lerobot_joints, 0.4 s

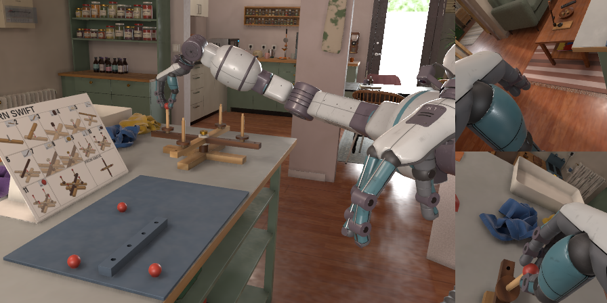R joints -15 89 80 61 57 -80 28, 520 -1040 1048, 2 -2 -100, 45 -89 3, 12, tips 22 42 152, 35 72 154, 8 76 154. L joints 145 54 -75 132 82 -97 77, 585 138 1089, 0 0 -100, -100 0 0, 119, tips 21 14 152, 30 -130 154, 6 -130 154. Torso joints 275. Base. Camera 1025 495 1331, -43 -86 -28, -90 44 3
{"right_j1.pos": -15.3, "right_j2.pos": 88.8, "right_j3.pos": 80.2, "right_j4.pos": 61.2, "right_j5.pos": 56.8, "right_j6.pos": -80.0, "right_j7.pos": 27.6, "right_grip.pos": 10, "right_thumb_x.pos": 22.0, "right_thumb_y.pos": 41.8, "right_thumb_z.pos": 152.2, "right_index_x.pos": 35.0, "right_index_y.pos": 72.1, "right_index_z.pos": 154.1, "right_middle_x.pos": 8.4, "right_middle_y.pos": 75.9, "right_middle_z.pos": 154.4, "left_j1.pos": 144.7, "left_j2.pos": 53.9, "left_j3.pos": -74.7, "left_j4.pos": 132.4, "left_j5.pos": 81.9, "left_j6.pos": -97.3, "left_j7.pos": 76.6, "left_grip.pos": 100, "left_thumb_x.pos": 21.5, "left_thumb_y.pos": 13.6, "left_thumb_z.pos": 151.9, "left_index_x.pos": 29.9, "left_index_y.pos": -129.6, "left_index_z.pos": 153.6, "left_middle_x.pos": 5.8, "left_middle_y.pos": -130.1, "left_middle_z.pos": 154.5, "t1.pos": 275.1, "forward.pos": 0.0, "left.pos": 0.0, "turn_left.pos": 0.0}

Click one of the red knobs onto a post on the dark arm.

{"right_j1.pos": -16.9, "right_j2.pos": 91.4, "right_j3.pos": 77.9, "right_j4.pos": 55.4, "right_j5.pos": 60.4, "right_j6.pos": -79.4, "right_j7.pos": 25.6, "right_grip.pos": 0, "right_thumb_x.pos": 25.7, "right_thumb_y.pos": 75.6, "right_thumb_z.pos": 137.4, "right_index_x.pos": 30.8, "right_index_y.pos": 54.7, "right_index_z.pos": 147.2, "right_middle_x.pos": 7.5, "right_middle_y.pos": 56.9, "right_middle_z.pos": 145.3, "left_j1.pos": 144.7, "left_j2.pos": 53.6, "left_j3.pos": -74.8, "left_j4.pos": 132.4, "left_j5.pos": 81.9, "left_j6.pos": -97.4, "left_j7.pos": 76.7, "left_grip.pos": 100, "left_thumb_x.pos": 21.5, "left_thumb_y.pos": 13.6, "left_thumb_z.pos": 151.9, "left_index_x.pos": 29.9, "left_index_y.pos": -129.6, "left_index_z.pos": 153.6, "left_middle_x.pos": 5.8, "left_middle_y.pos": -130.1, "left_middle_z.pos": 154.5, "t1.pos": 275.0, "forward.pos": -0.1, "left.pos": 0.0, "turn_left.pos": 0.0}
